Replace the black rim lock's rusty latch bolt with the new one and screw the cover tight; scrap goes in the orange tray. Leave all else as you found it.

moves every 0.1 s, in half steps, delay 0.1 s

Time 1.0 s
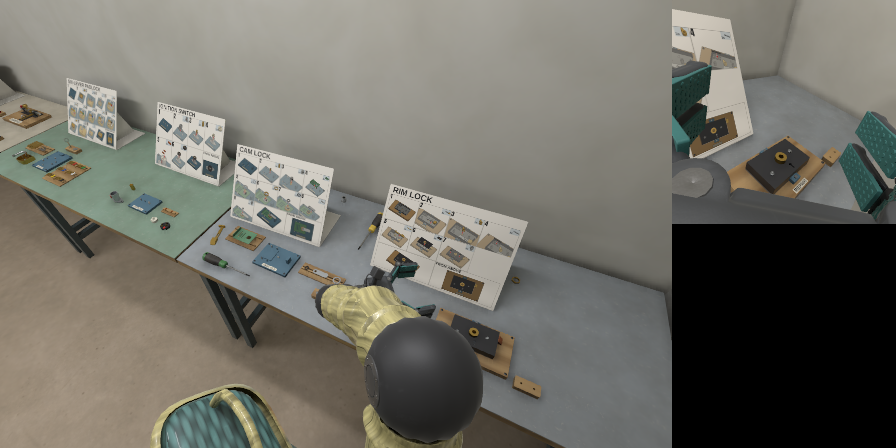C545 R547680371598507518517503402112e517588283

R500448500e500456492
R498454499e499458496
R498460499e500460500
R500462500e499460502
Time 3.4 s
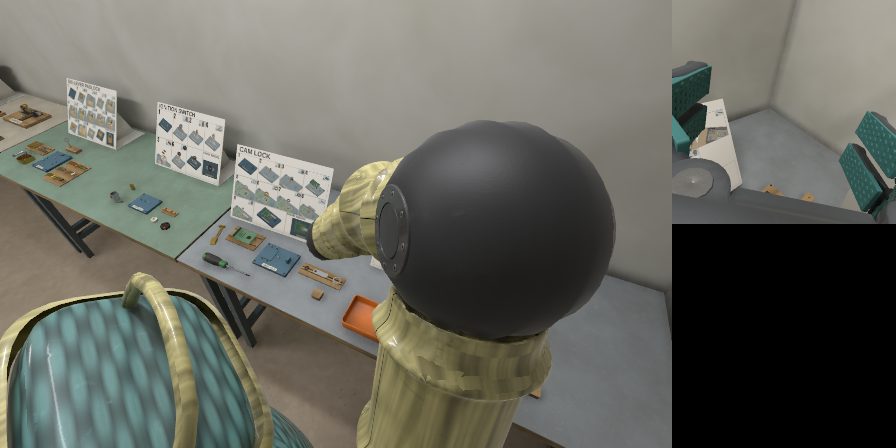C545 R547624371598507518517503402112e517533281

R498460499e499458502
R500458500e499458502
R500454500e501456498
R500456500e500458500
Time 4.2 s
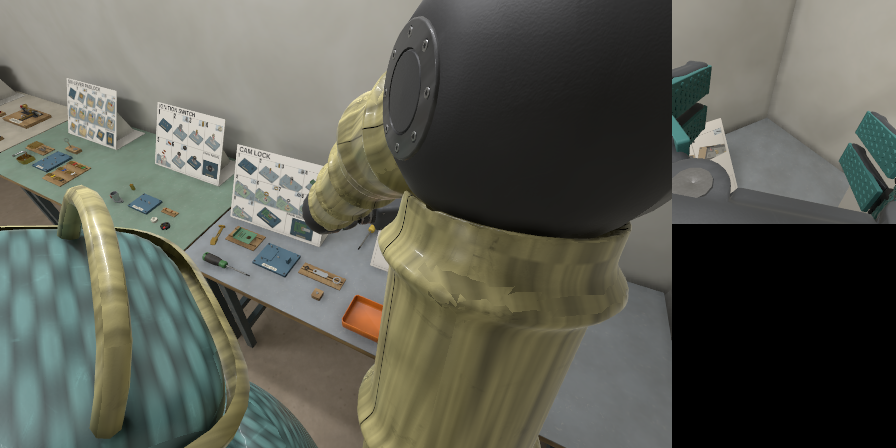C545 R547605371598507518517503402112e517514281

R500458500e500458500
R500460500e499458502
R500460500e499458502
R500464500e499460504
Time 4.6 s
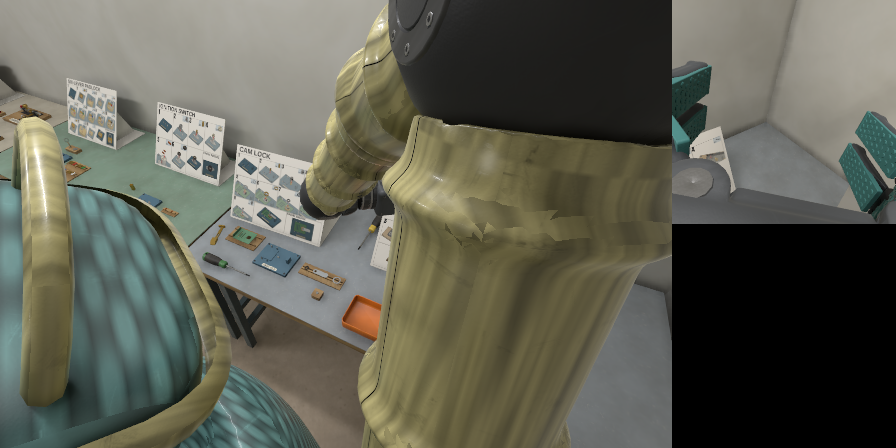C545 R547596371598507518517503402112e517505282

R500470500e500462508
R498476499e500470506
R498482499e499480502
R500490500e498490499
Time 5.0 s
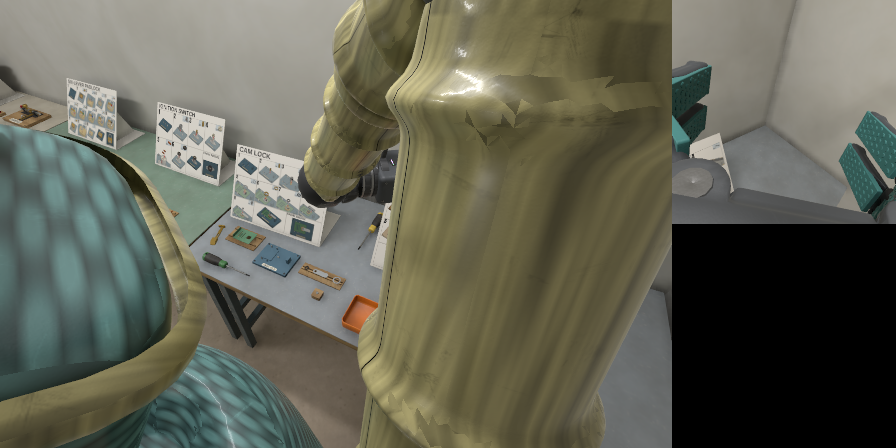C545 R547590371598507518517503402112e517497283

R500494500e501496498
hold
hold
hold
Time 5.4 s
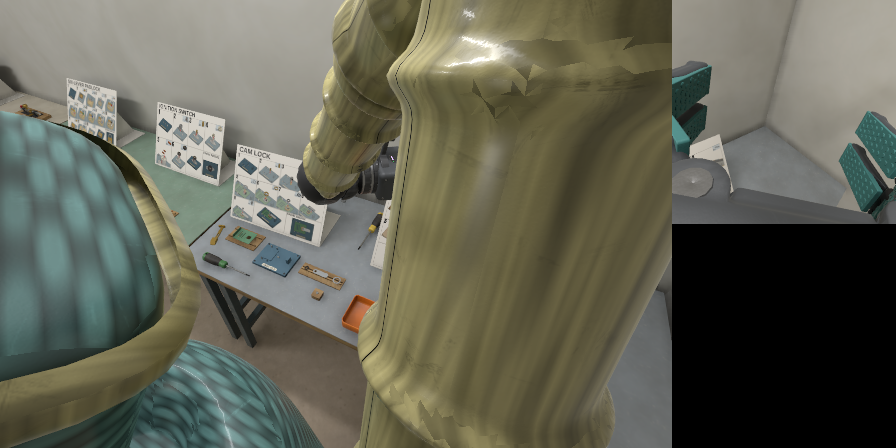C545 R547589371598507518517503402112e517496283

B500500503
B500500512
B500500524
B500500535
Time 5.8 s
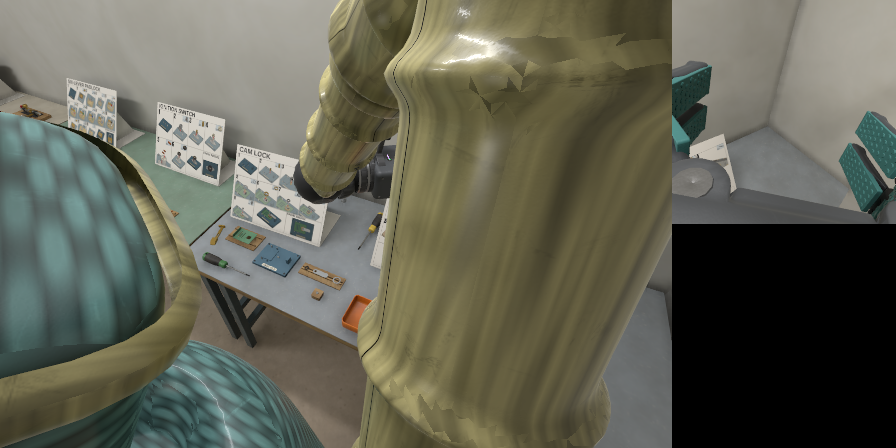C545 R544588373598507520520503402112e517496284

R495500503 B500500546
B500500555
R498498501 B500500563
R498498501 B500500570
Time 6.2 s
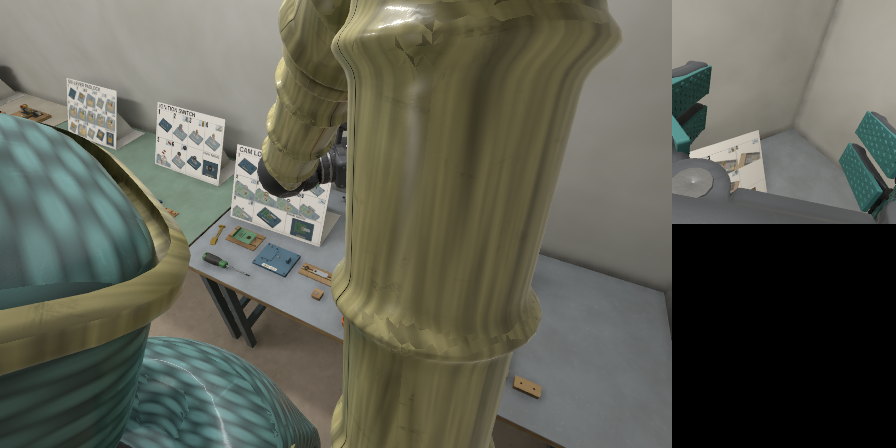C545 R525589386594507534534503406112e511496293

B500500575
B500500577
B500500578
B500500578
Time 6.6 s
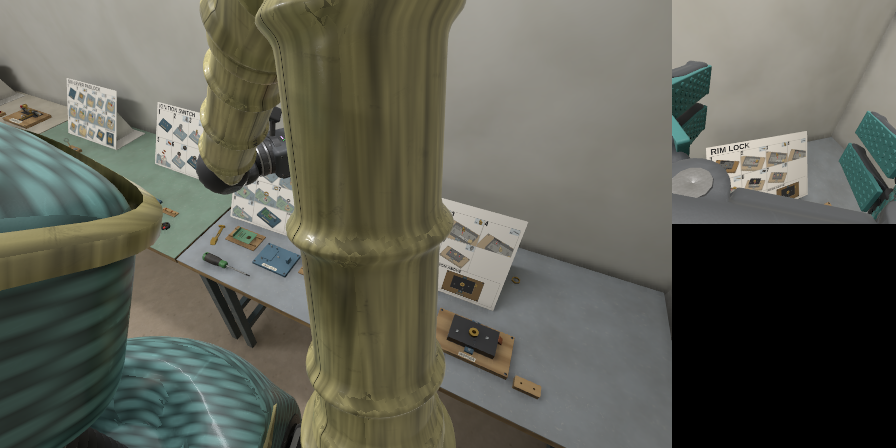C545 R492588400584507554554503416112e500496306

B500500574
B500500569
B500500563
B500500555
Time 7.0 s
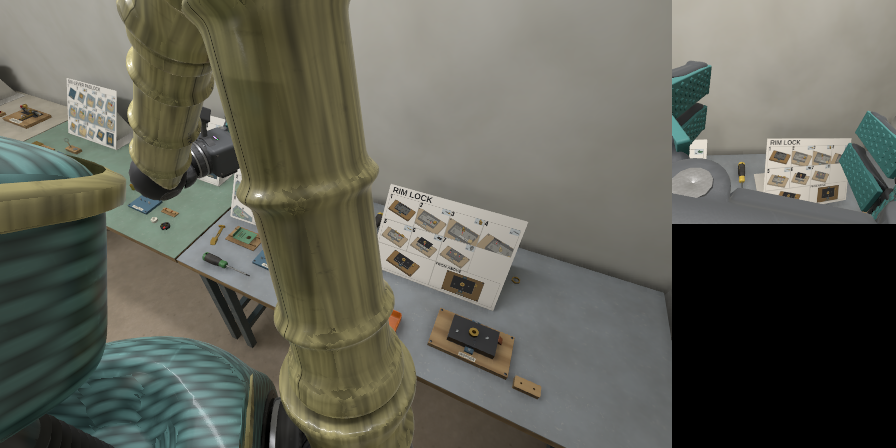C545 R458588407570507571571503430112e486496316

B500500545
B500500534
R504500499 B500500524
B500500512
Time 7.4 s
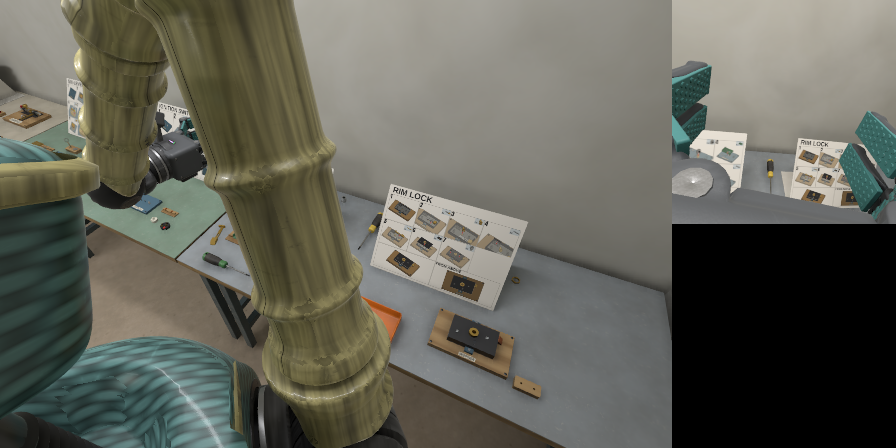C545 R438588407561507579579503439112e476496321

B504500508
R502498501 B513500516
B525501530
B536501545
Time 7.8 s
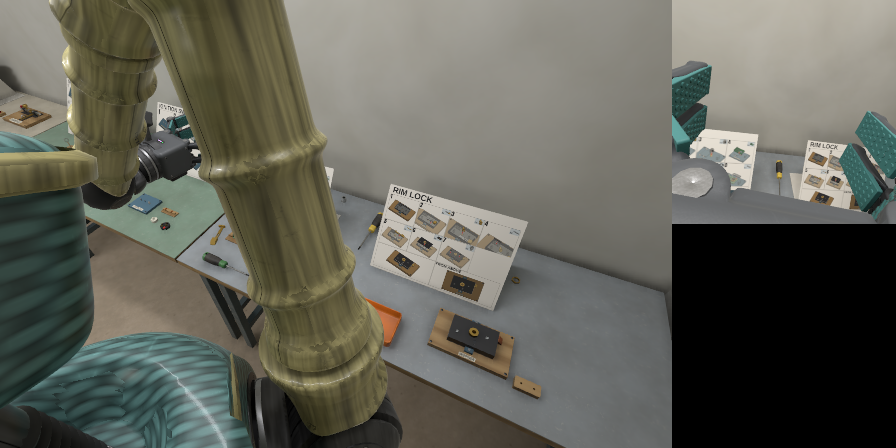C545 R431588409557507582582503443112e473496325

R489506509 B544502555
B551503565
B556504570
B558504572
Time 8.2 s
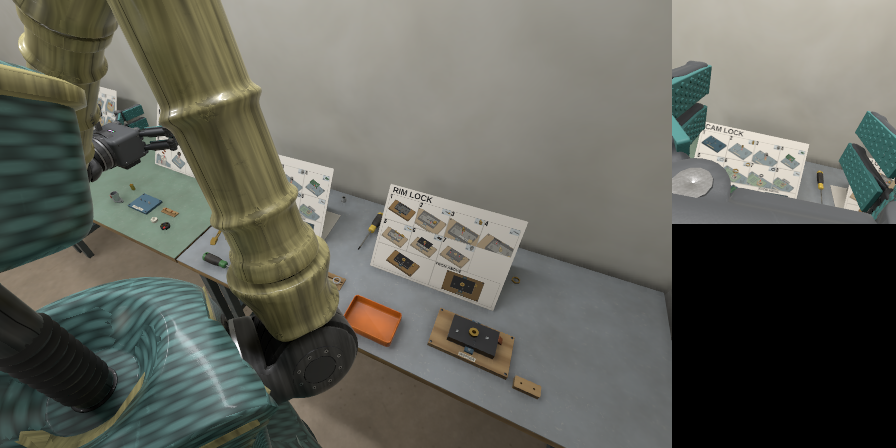C545 R395588423541507591591503458112e454496345

B556504569
B552503564
B546502555
B536502545
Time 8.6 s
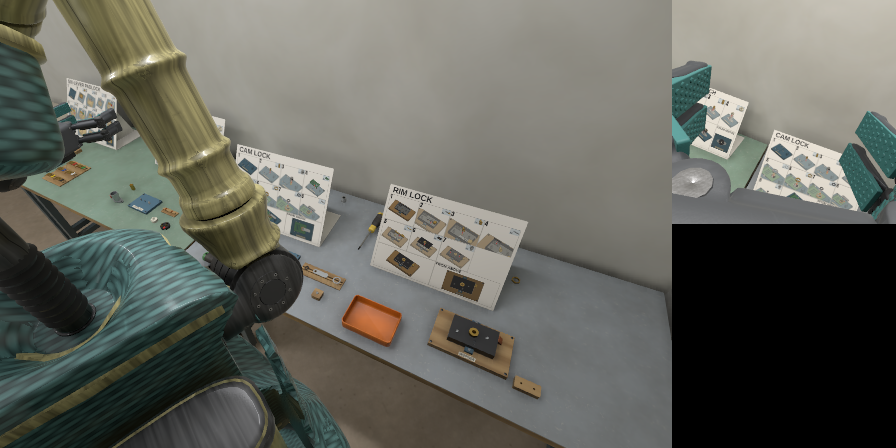C545 R352589431523507597597503477112e425496367

B525501532
R506496495 B514501516
R509496498
hold
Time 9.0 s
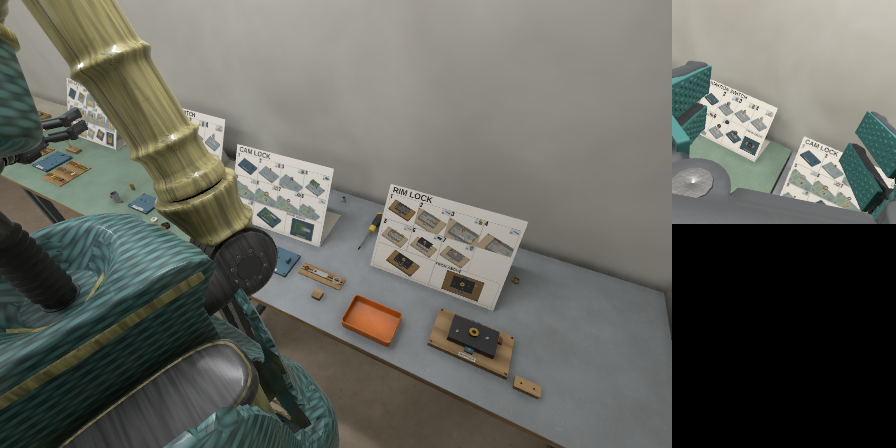C545 R335589432515507599599503485112e410496375

R505498497
hold
hold
hold
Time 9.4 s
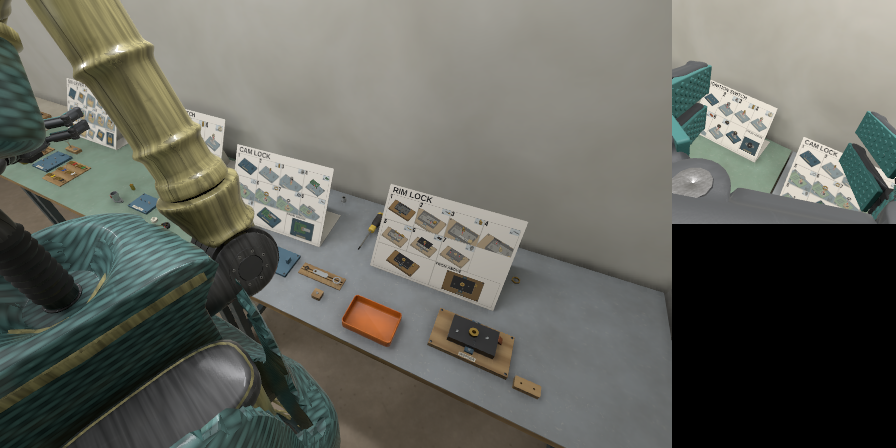C545 R336589432515507599599503485112e410496375

hold
R506528500494498498500 B500500500
R510554503487494494500
R515544506476486491500
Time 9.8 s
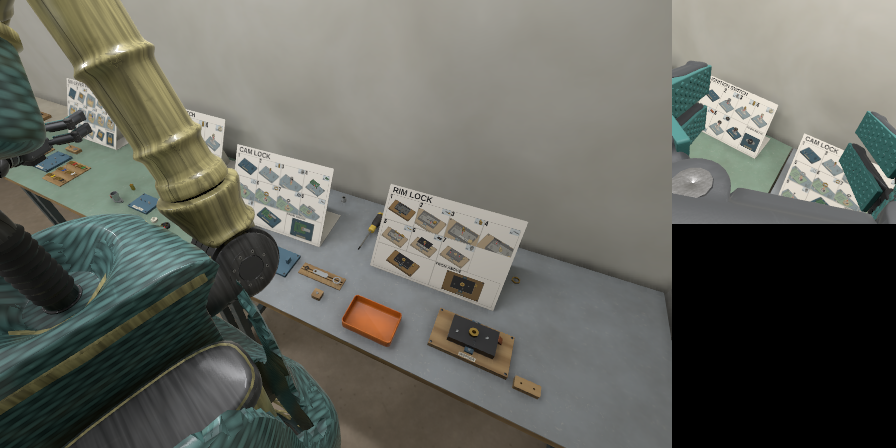C545 R337592432513509599599502486112e409496377

R524524509464480487500
R539550507457476483500
R543592509455472483500
R534618512453468482500
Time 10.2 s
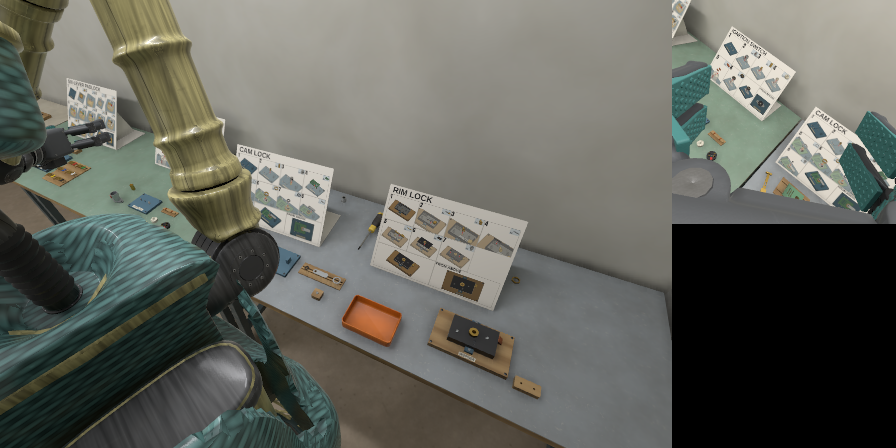C545 R343603433501534594599489503112e423497390

R528622512455466484500
R535622508454464486500
R540618506456462487500
R540618506457460489500
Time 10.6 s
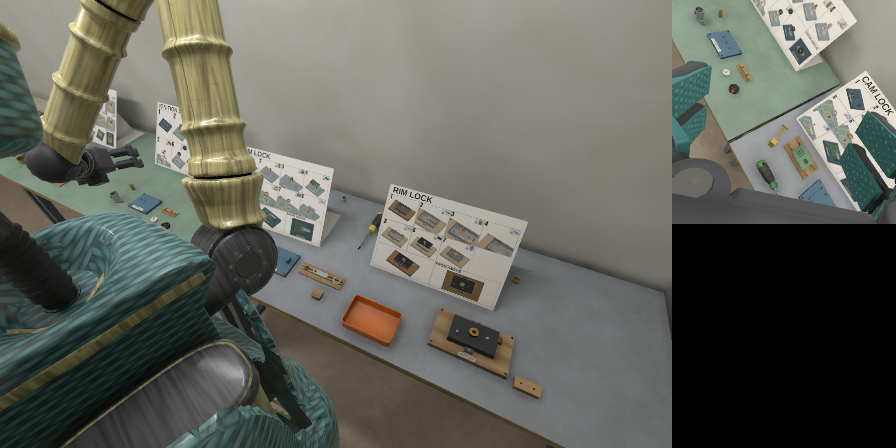C545 R350630436485564576593483533112e439506416

R536618506459460492500
R529616507464462494500
R526608505470468495500
R520588502478476498500
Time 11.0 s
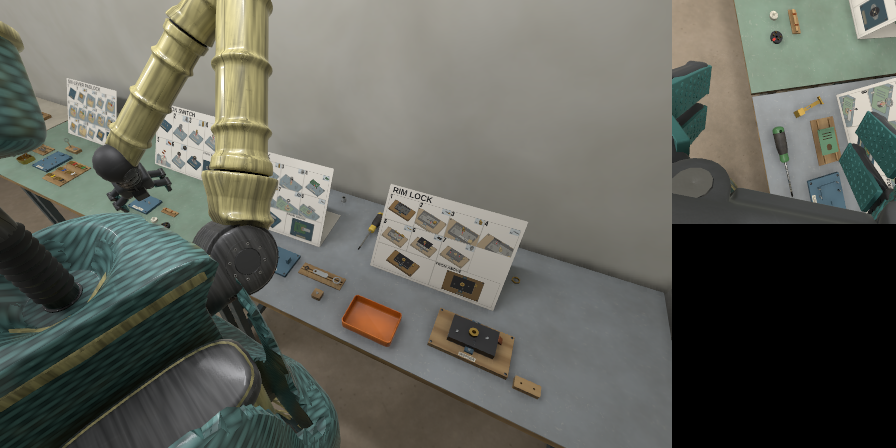C545 R358655437471582549578491561112e456524439

R513564500486486498500
R504532499494494498500
R500510500498498499500
hold
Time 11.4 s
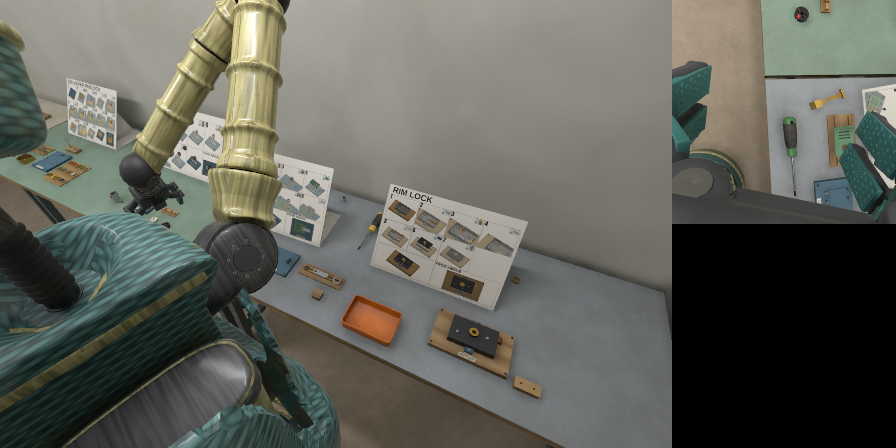C545 R360667438468587539572495569112e461535449

hold
R500522506500504479460
R500542515499506460460
R492534521498506451460
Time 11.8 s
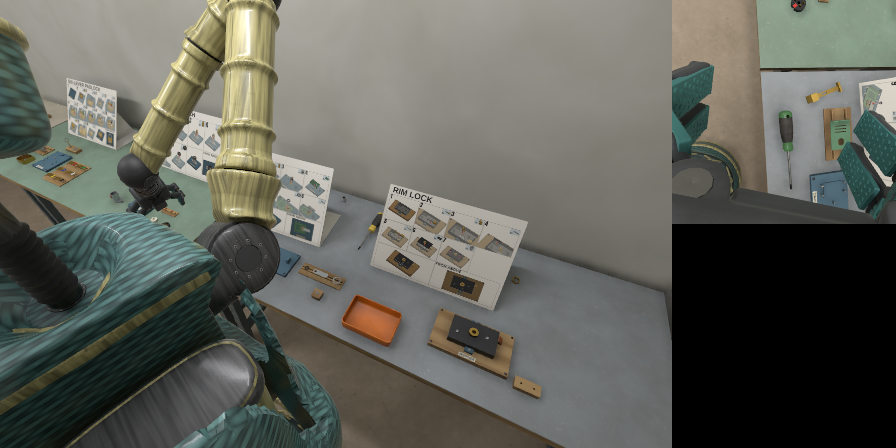C545 R361670439477589539572489568102e456534448

R490516526494504448473
R497528532489502451500
R500558542484500454500e405548524
R497582547478500454500
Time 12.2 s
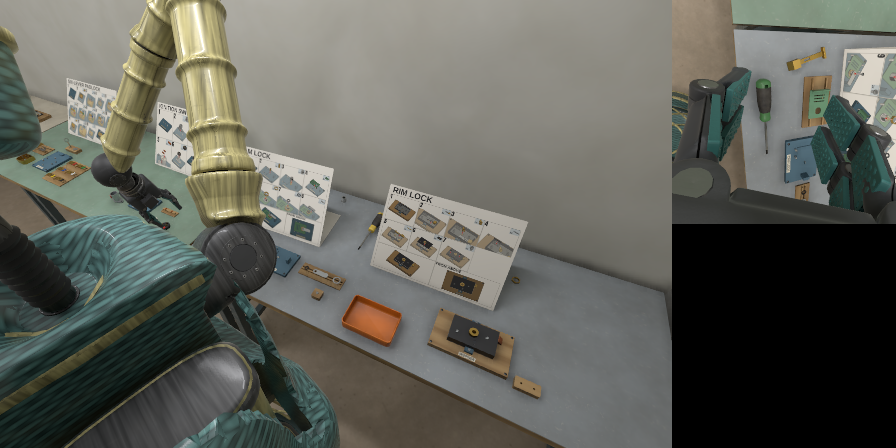C545 R360675444508593535567469567065e431529443

R493590546473500457500
R496592536470498460500
R502592530469498464500
R507590525465498469500
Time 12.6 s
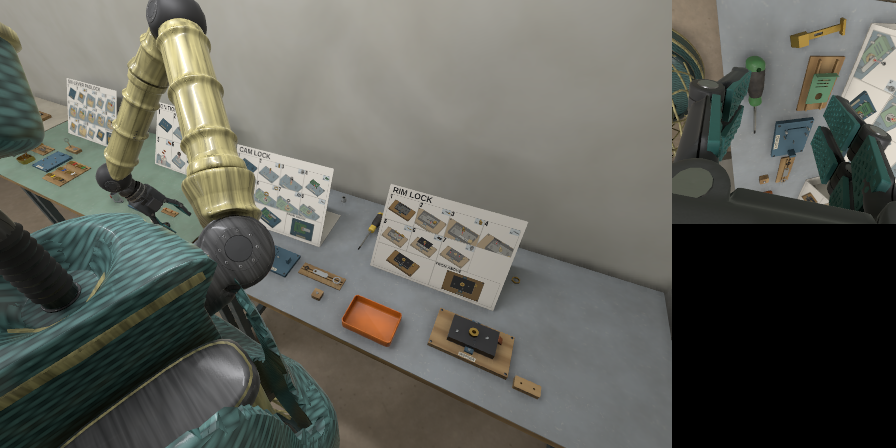C545 R359697454542590514554463576065e413549453

R508584521460498474500
R509574511456498479500
R512564501455498483500
R512552495453498488500
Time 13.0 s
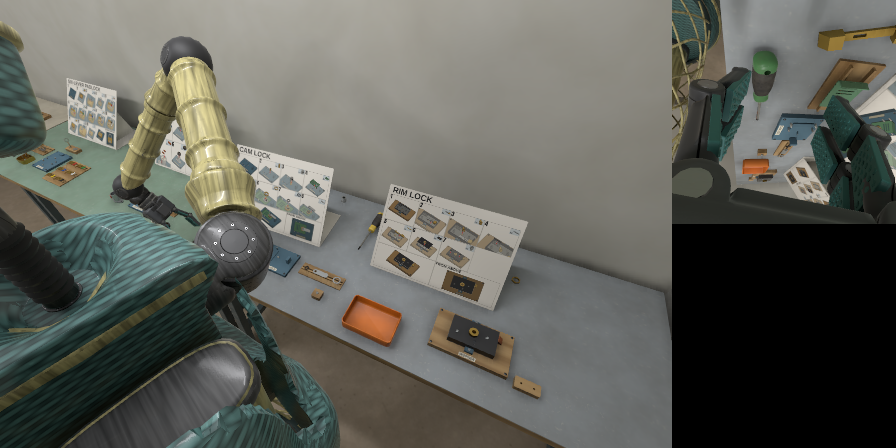C545 R361714458559580488547479586065e407573464

R510542495454500493500
R505526497470502495500
hold
hold
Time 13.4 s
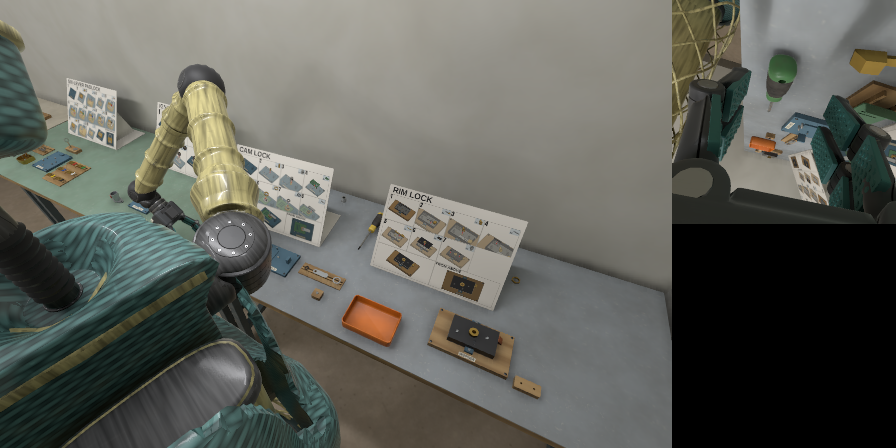C545 R363722457563571467546500589065e408591470

hold
hold
hold
R517514491497498495490
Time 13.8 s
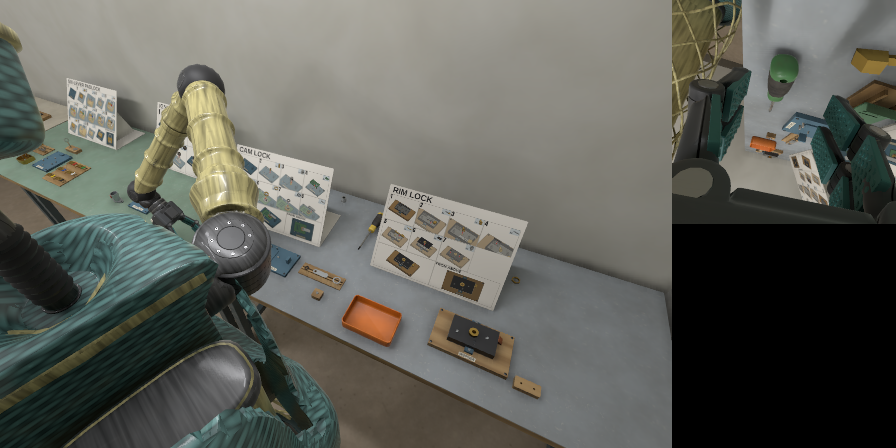C545 R363722457563571467546500589065e408591470

R533524479493496488500
R544532471491496483500
R545532474492496483500
R540530478494496486500
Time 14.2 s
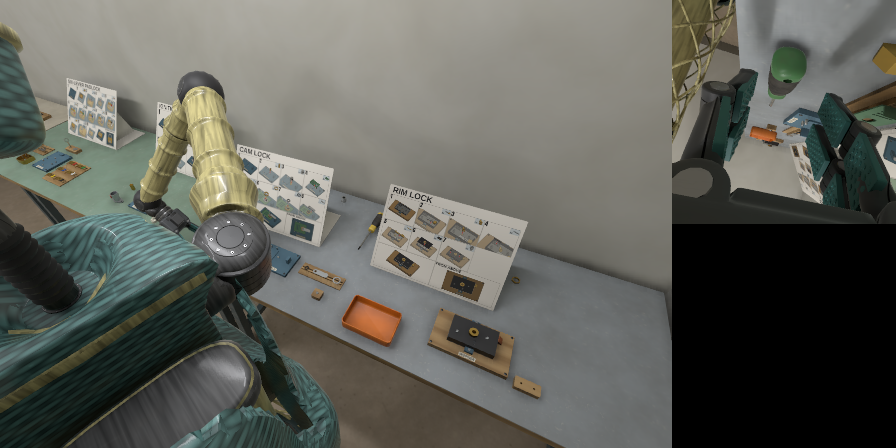C545 R370727452570563465544500590055e406596470

R530524484495496490500
R523520486497498495500
R518518489
R517516491
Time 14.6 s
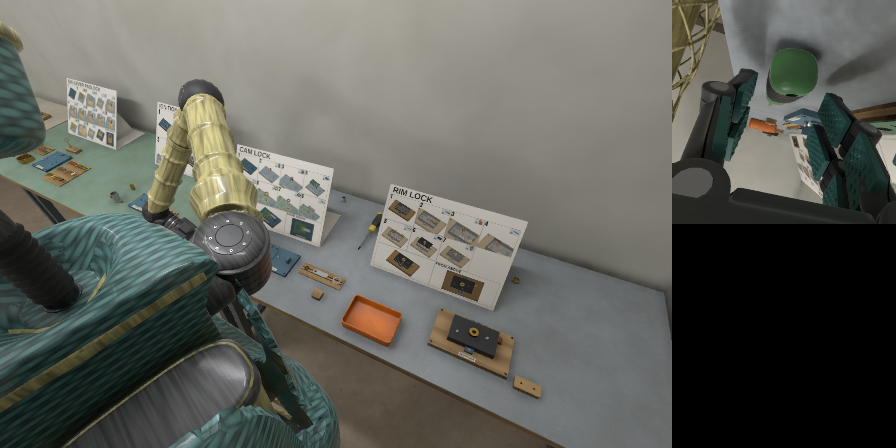C545 R377733449574557465542500591055e405601470

R517516492
R510510495
hold
hold
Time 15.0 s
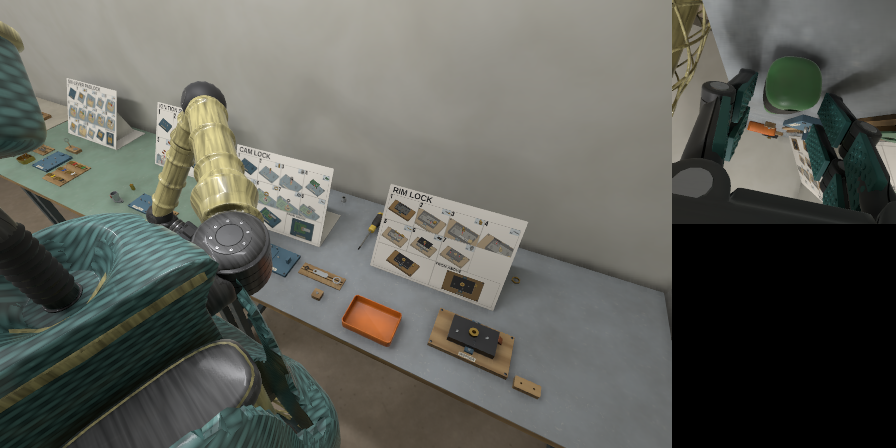C545 R379735448574558465542500591055e406603471

R500498500500500500474
hold
hold
hold
R501500498500500500490
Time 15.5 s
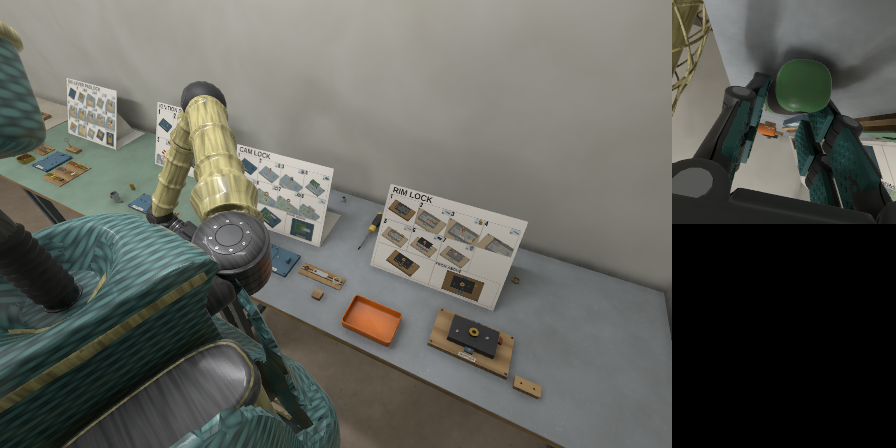C545 R379735448574558465542500591034e406602471

R501500498500500500490
R500500500500500500490
hold
hold
R497474497499498502500
